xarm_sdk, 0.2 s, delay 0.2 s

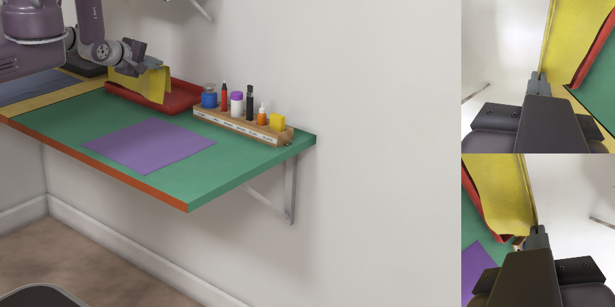R 497 -72 146, 91 -1 -41, 41 0 91, 3. L 494 124 146, 91 0 -41, -41 1 -91, 3. Base. Camera -727 -1430 767, 67 59 -44, 66 -75 0
right.set_servo_cartesian([497.1, -72.5, 146.4, 114.4, 0.0, 89.6])
right.set_gripper_position(26)
left.set_servo_cartesian([494.0, 124.5, 146.4, -114.5, 0.3, -90.1])
left.set_gripper_position(30)
base.move(0.0, 0.0, 0.0)

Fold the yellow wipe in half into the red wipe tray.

right.set_servo_cartesian([497.2, -72.7, 146.4, 114.4, 0.1, 89.5])
right.set_gripper_position(51)
left.set_servo_cartesian([493.9, 124.9, 146.5, -114.5, 0.4, -90.0])
left.set_gripper_position(41)
base.move(0.1, 0.0, 0.0)
